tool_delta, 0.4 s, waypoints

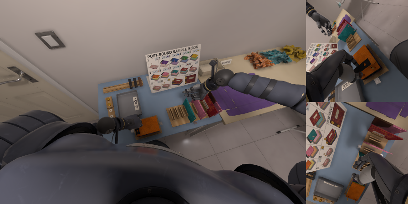R 202 534 335, -82 56 10, 57 81 12, 16, tips 15 31 124, 24 62 126, 6 63 125, -10 40 66, -21 39 59. L -101 625 153, -4 98 18, -97 0 -24, 10, tips 15 -28 125, 15 -63 126, 7 -44 68, -10 -41 61, -21 -40 54. Base. Head 13 63. Camera 736, 0 89 45, 100 0 0

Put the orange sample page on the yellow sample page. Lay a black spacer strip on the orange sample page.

R513534467452485491501t500500500i500500500m500500500r500500500l501500499 L500500500500500500490t501494499i501506498m500500500r500500500l500500500 B500500500
